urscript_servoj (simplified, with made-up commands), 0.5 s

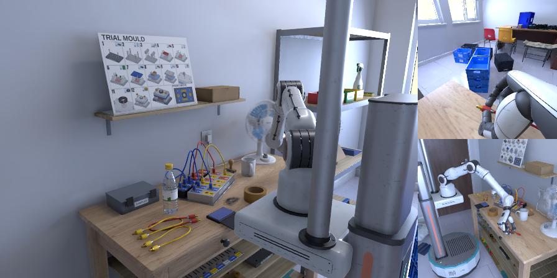R joints 52 62 73 132 -62 7, 375 -703 43, 16 -54 -83, -97 -26 -2, 0, tips 24 51 154, 26 80 157, 9 63 90, -14 60 80, -31 59 73. Torso joints 554. Base. Camera -325 842 641, 65 -71 -25, -74 -68 0
servoj([0.9095, 1.0861, 1.2739, 2.3008, -1.0769, 0.1227])
rq_move(255)
set_thumb([0.024, 0.051, 0.154])
set_index([0.026, 0.080, 0.157])
set_middle([0.009, 0.063, 0.090])
set_ring([-0.014, 0.060, 0.080])
set_little([-0.031, 0.059, 0.073])
set_torso([0.554])
set_base([0.000, 0.000, 0.0000])

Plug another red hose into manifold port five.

servoj([0.8717, 0.9173, 1.3857, 2.3770, -1.1387, 0.0920])
set_thumb([0.028, 0.074, 0.142])
set_index([0.030, 0.058, 0.142])
set_middle([0.009, 0.064, 0.090])
set_ring([-0.014, 0.061, 0.080])
set_little([-0.031, 0.059, 0.072])
set_base([0.000, 0.000, -0.0005])
